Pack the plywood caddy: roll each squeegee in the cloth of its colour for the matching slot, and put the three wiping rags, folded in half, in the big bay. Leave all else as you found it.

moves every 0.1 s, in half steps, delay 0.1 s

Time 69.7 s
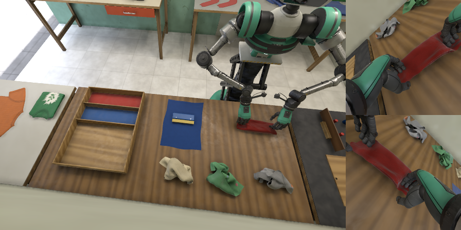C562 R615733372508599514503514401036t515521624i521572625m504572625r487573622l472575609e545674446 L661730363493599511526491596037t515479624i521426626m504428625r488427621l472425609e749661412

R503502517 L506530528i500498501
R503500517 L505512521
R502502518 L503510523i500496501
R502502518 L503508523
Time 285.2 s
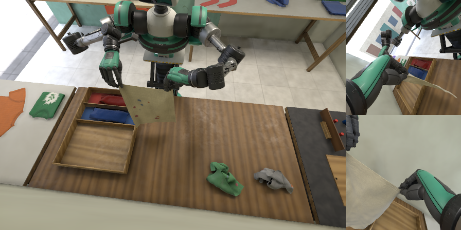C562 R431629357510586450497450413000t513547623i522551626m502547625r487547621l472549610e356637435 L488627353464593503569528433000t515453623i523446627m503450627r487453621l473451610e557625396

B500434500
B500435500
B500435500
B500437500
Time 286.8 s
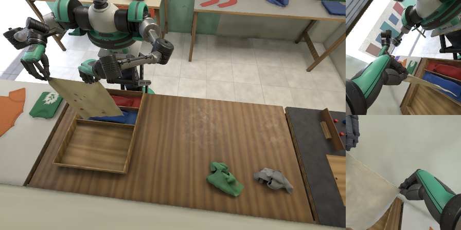C562 R355629366511586450497450413000t513547623i522551626m502547625r487547621l472549610e281637444 L411627361465594503569528433000t515453623i523446627m503450627r487453621l473451610e481625404

hold
hold
hold
hold
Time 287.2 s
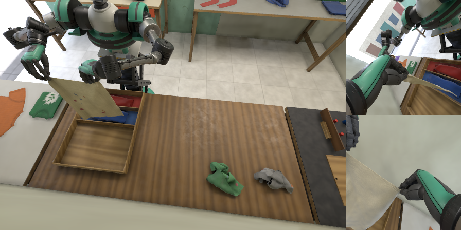C562 R356628366510586450497450413000t513547623i522551626m502547625r487547621l472549610e281637444 L413627361464593503569528433000t515453623i523446627m503450627r487453621l473451610e481625404

hold
hold
hold
hold
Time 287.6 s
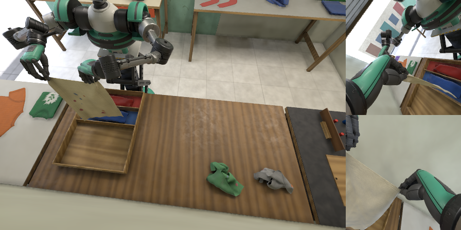C562 R355629366511586450497450413000t513547623i522551626m502547625r487547621l472549610e281637444 L412627361464593503569528433000t515453623i523446627m503450627r487453621l473451610e481625404

hold
hold
hold
hold
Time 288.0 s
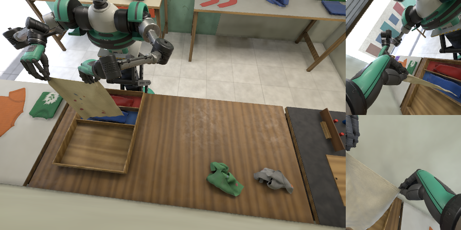C562 R355629366511586450497450413000t513547623i522551626m502547625r487547621l472549610e281637444 L412627361464593503569528433000t515453623i523446627m503450627r487453621l473451610e481625404

hold
hold
R500500500 L500500500
R500508500 L500508500
R500518500503500500500 L499520499499498499500
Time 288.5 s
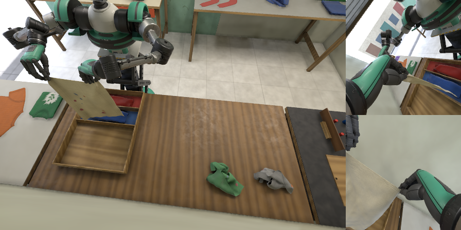C562 R356629366511586450497450413000t513547623i522551626m502547625r487547621l472549610e280637444 L412628361464593503569528433000t515453623i523446627m503450627r487453621l473451610e481625404

R501528496506500500500 L499532496496496499500
R500534492507500501500 L500538492496496499500
R500542486507500501500 L498544484496496499500
R498542479508498500500 L497544477494494497500
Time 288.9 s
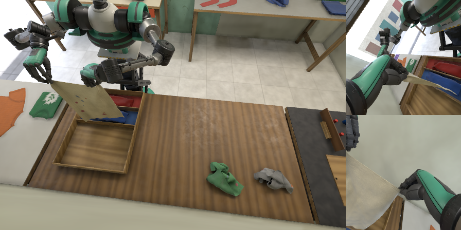C562 R355635365510588454497454411000t513547623i522551626m502547625r487547621l472549610e281639444 L412634360465594500571526434000t515453623i523446627m503450627r487453621l473451610e483628405

R498538467508498500500 L495540468493490499500
R495530456508500500500 L495532456493488499500
R495526448507500501500 L495528448492488500500
R494524441507500501500 L494526441492488500500e476490488
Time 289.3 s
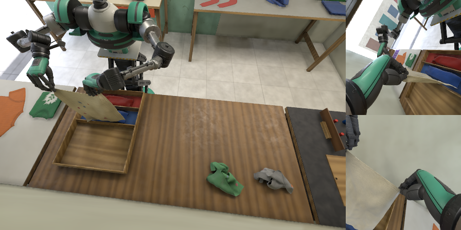C562 R355642358510591459498459409000t513547623i522551626m502547625r487547621l472549610e283642441 L411642352466594493575522438000t515453623i523446627m503450627r487453621l473451610e481630404

R494524441506500500500 L494526441490488499500e477492492
R492526442 L492526445487488499500
R492526445 L494528449486488500500
R495528448500500500500e515506484 L494530449486488500500
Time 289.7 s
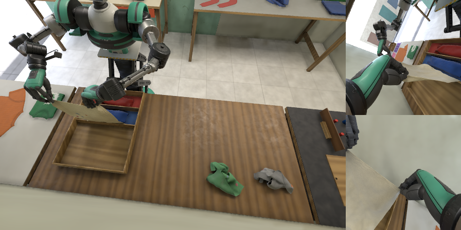C562 R353648346510592463498463407000t513547623i522551626m502547625r487547621l472549610e287644437 L409648340468593484580518443000t515453623i523446627m503450627r487453621l473451610e476630402

R495530448e515504484 L497532449486488500500
R495530448 L494532449484488499500
R494532449 L494534452484486499500
R494534452 L494536455484488499500
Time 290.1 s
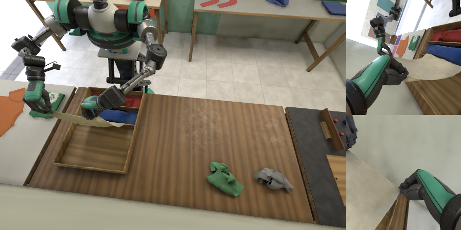C562 R352654335510592463498463407000t514548623i522552626m502547625r487547621l472549610e291645433 L408655329470591472585512448000t515453623i523446627m503450627r487453621l473451610e472631401

R495538456496500499500 L497540458486488500500
R495540459494500500500 L495540459484490502500t504473485
R495544459494500500500m503491495 L495544462484490502500
R494544460494502500500 L497544463483490503500
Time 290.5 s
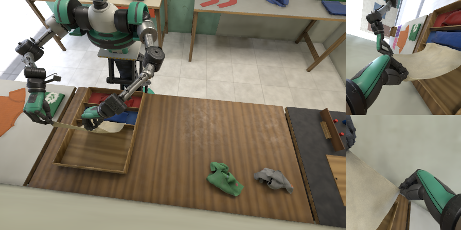C562 R351662325510592461499461408000t514548623i522552626m502547625r487547621l472549610e294649431 L407663320472588461588508454000t515452623i523446627m503450627r487453621l473451610e470635400

R495542468 L498544467484490502500
R497534475496500499500 L498536476487492502500
R498526482496500499500 L497528483492494500500
R497520489 L500520489494496500500
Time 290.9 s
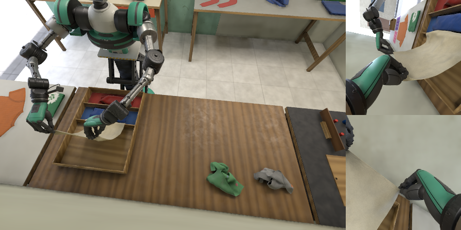C562 R350671319511591459498459409000t515548623i523552626m505548626r487547621l472549610e297652430 L406671314473583451591505458000t515452623i523446627m503450627r487453621l473451610e470639401

R497510494497500500500 L500510494
hold
L500498500499500501500
Le504494501
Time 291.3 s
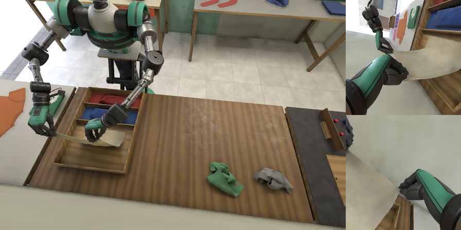C562 R350673317511590458498458409000t515548623i523552626m505548626r487547621l472549610e298653430 L406673312474582449591504459000t515452623i523446627m503450627r487453621l473451610e469640401

hold
hold
hold
hold
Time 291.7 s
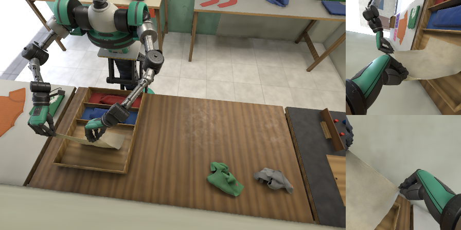C562 R350673317511590458498458409000t515548623i523552626m505548626r487547621l472549610e298653430 L406673312473582449591504459000t515452623i523446627m503450627r487453621l473451610e470639401

hold
hold
hold
hold
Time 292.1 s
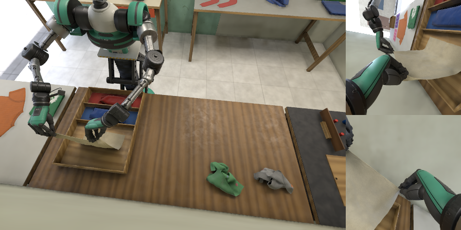C562 R350673317511590458498458409000t515548623i523552626m505548626r487547621l472549610e298653430 L406673312473582449591504459000t515452623i523446627m503450627r487453621l473451610e470639401

hold
hold
hold
hold
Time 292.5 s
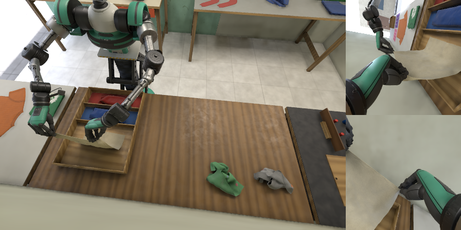C562 R350673317511590458498458409000t515548623i523552626m505548626r487547621l472549610e298653430 L406673312473582449591504459000t515452623i523446627m503450627r487453621l473451610e470639401

hold
hold
hold
hold
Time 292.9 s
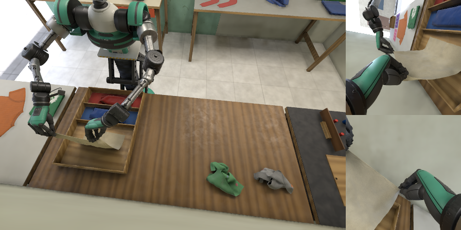C562 R350673317511590458498458409000t515548623i523552626m505548626r487547621l472549610e298653430 L406673312473582449591504459000t515452623i523446627m503450627r487453621l473451610e470639401

R500506494 L498506493499500499500
R498514487497500500500 L498514484496500499500
R497524480 L497524477493500499500
R495530476494500500500 L497532472493498499500
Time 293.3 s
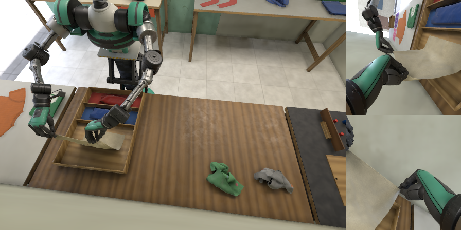C562 R350675315510590457498457410000t515548623i523552626m505548626r487547621l472549610e299654429 L406676310474581447591503459000t515452623i523446627m503450627r487453621l473451610e466640400

R497538477494500500500 L497540472490498499500
R498546482494502500500e510516501 L497546475487498499500
R498550490493502499500 L500550483486498497500
R500550497493500499500 L500550492487498496500
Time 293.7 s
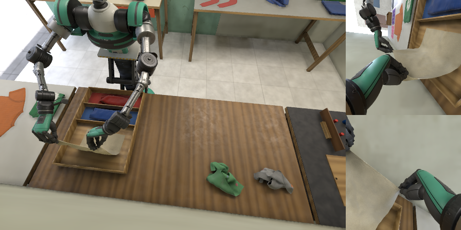C562 R349684311510588453497453412000t515548623i523552626m505548626r487547621l472549610e302657429 L405685304475577441592499460000t515452623i523446627m503450627r487453621l473451610e461643400

R502548510494500500500 L501548504493500493500
R503548523 L503550517498502490500
R505546535497500500500 L503546525500504489500
R506542540 L505544530500504489500
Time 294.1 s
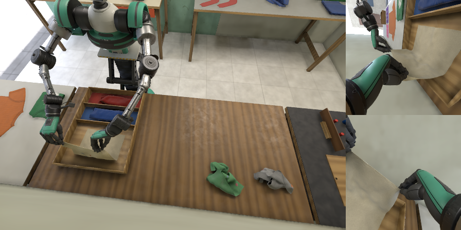C562 R350694314510587451497451413000t515548623i523552626m505548626r487547621l472549610e301664433 L405695307479576439591492459000t515452623i523446627m503450627r487453621l473451610e464648401

R508538544500500500500 L506538537503506489500e534510511
R508536544503500500500 L508536541503506489500
R508534547 L508532541501506487500
R508534547506500500500e483512526 L506534542503506486500
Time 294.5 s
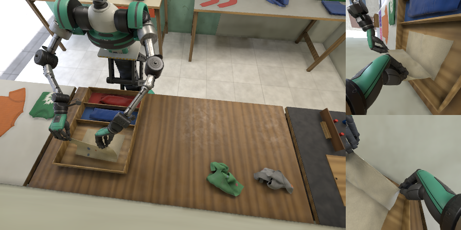C562 R352702323510587452497452413000t515548623i523552626m505548626r487547621l472549610e299669439 L407703315483578440588484455000t515452623i523446627m503450627r487453621l473451610e471650404

R508534547e485508524 L505534541504508487500
R506536545506500500500 L506534540506510489500
R506536545506498500500 L508532538507512490500
R508536544506498500500 L508534538508512489500
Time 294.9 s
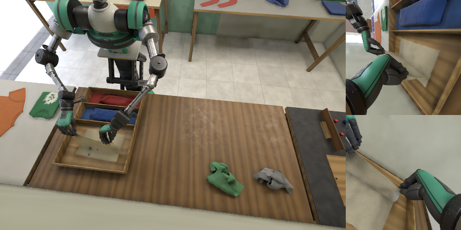C562 R353709333510589455497455411000t515548623i523552626m505548626r487547621l472549610e296671444 L408710323486581444583479449000t515452623i523446627m503450627r487453621l473451610e475652405

R508536544506498500500 L506534540508512489500
R509536545506500500500 L505534538507512487500
R506534545507500501500 L505534538507512487500
R508532544507500501500 L506532537507512490500
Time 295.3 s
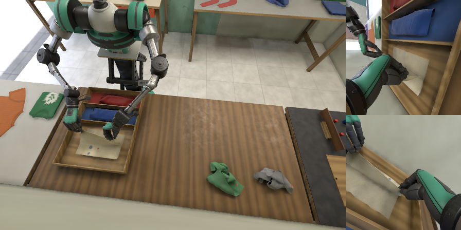C562 R355717342510590458498459409000t515548623i523552626m505548626r487547621l472549610e295674449 L410718331489585449576475441000t515452623i523446627m503450627r487453621l473451610e476653406

R506530540506498500500 L506528534507512490500
R506526534506498500500 L506524528506510491500
R503518523 L502518521503506494500
R503514517503500500500 L502512516503504497500
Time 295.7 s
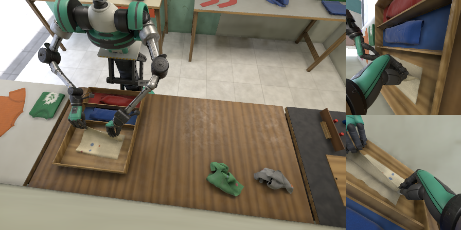C562 R356722349510592462498462408000t515548623i523552626m505548626r487547621l472549610e294675452 L411723337490588453571473435000t515452623i523446627m503450627r487453621l473451610e477655407

hold
L500502503501502499500
R499500501 L500500500
hold
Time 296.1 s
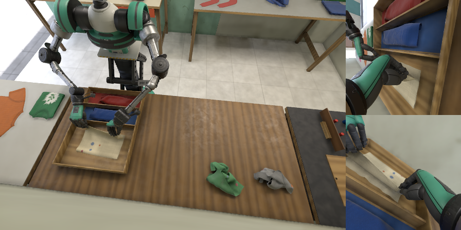C562 R356723350510592462498462407000t515548623i523552626m505548626r487547621l472549610e293676453 L411724338490588454569473433000t515452623i523446627m503450627r487453621l473451610e477655407

hold
hold
R500490494e496490490 L500490497499498501500e503490497
R498480487 L498480490497496503500
R495466479497500500500 L497468483497494506500
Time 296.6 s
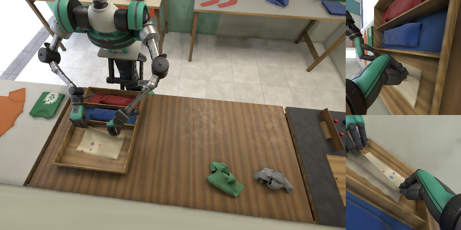C562 R356721349510592462498462407000t515548623i523552626m505548626r487547621l472549610e293674452 L411722337490588453570473434000t515452623i523446627m503450627r487453621l473451610e478653407

R494460472496500499500 L497460477497492509500
R492448462494500500500 L497448469496490510500
R491442455494500500500 L495442462493490510500
R491438449494500500500 L492442456493488510500
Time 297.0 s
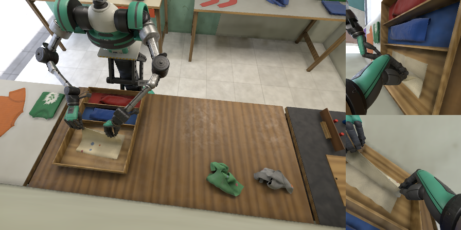C562 R355712341510591459498459409000t515548623i523552626m505548626r487547621l472549610e293671448 L410712331488586450576476440000t515452623i523446627m503450627r487453621l473451610e478651406

R491442446494500500500 L491444455493488513500
R491442444492502500500 L492442451492488514500
R491442444492502500500 L494442449492486517500
R489442439492500500500e512474464 L494444446490486519500
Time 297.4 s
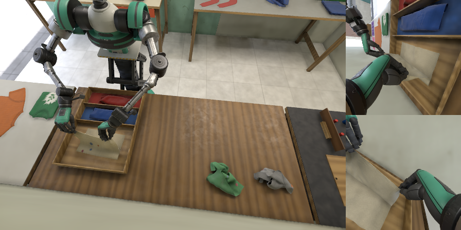C562 R353700330510589455497455411000t515548623i523552626m505548626r487547621l472549610e296668441 L408700321484582444583481448000t515452623i523446627m503450627r487453621l473451610e475649404

R489448436493500499500e514474463 L494448444490486519500
R488462435492502500500e521482464 L492464439490486519500e470490488
R489478434492502500500 L492480436490486519500e459494488
R488490438492500500500 L494492441490488519500
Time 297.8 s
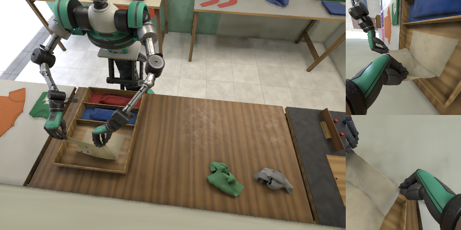C562 R351692316510586450497450413000t515548623i523552626m505548626r487547621l472549610e300664434 L406692308479575438590489458000t515452623i523446627m503450627r487453621l473451610e468647402

R491498446492500500500 L494498449490490516500
R492504459493502499500 L495504462493492510500
R494504472494502500500 L497502472494494506500
R496508487 L498508487
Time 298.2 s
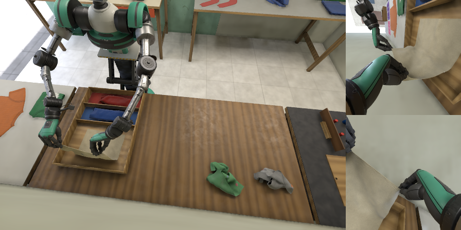C562 R349692307510584447496447416000t515548623i523552626m505548626r487547621l472549610e305663429 L405692299477571433593495463000t515452623i523446627m503450627r487453621l473451610e458646400

R499516501 L500516500500500500500
R502528513 L503526508504500496500
R503534520501500499500 L503534514504502493500
R505542527504498499500 L503540520506504491500
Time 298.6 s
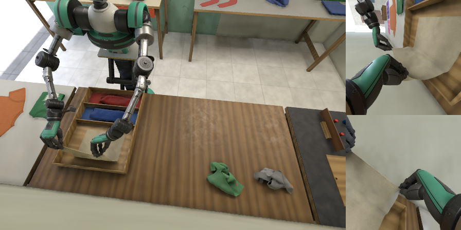C562 R349696309510584446496446416000t515548623i523552626m505548626r487547621l472549610e306666431 L405697301478572434592494462000t515452623i523446627m503450627r487453621l473451610e456648400

R505544532506498500500 L505542527506506489500
R508542541506500500500 L506542534505506486500
R508540547507500501500 L506540542505506486500
R509536551507498501500e481512526 L508536547505508486500
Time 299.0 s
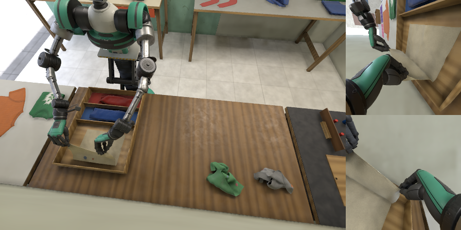C562 R351705316510586450497450413000t515548623i523552626m505548626r487547621l472549610e304670436 L406706307482576438590487458000t515452623i523446627m503450627r487453621l473451610e462652402

R509536551507498501500e481508526 L508536549504508484500
R508536549508500500500 L508534547505510486500
R508538549511500500500 L508536547507512487500e527504507
R506536548511498500500 L506536545508512489500e520502505
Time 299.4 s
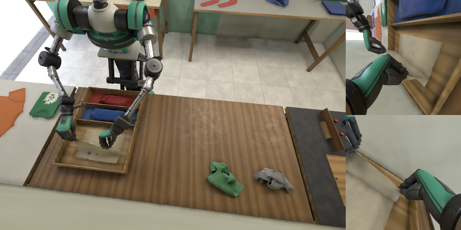C562 R353713327510589455497455411000t515548623i523552626m505548626r487547621l472549610e300672441 L408714317486580442585480451000t515452623i523446627m503450627r487453621l473451610e469654404

R508536549513498501500 L506534545508512489500
R506534548513498501500 L506532545508512489500
R508536549514498500500 L508536547510514487500
R508536549514498500500 L506538545510514487500
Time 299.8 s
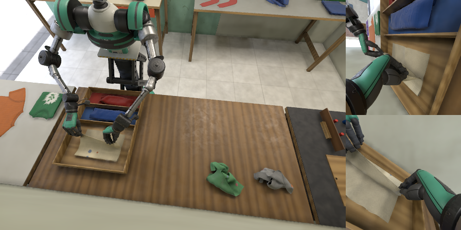C562 R354721337510592463498463407000t515548623i523552626m505548626r487547621l472549610e298674445 L409721327488584448578476443000t515452623i523446627m503450627r487453621l473451610e472655406

R509536548517498500500 L508536544508512489500
R508530541514498500500 L506532540507510490500
R506524534511498500500 L506526534508510491500
R503520525510498501500 L503518525506508494500
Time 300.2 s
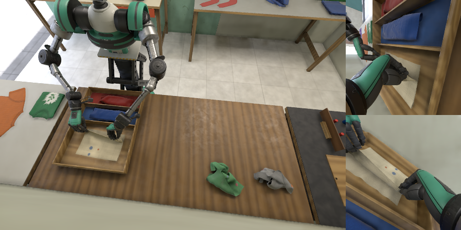C562 R356727346511596472499472404000t515548623i523552626m505548626r487547621l472549610e296675448 L411728335490588453572474435000t515452623i523446627m503450627r487453621l473451610e474657407

R503512517508500500500 L502514518504506496500
R502506510
L500502503
hold
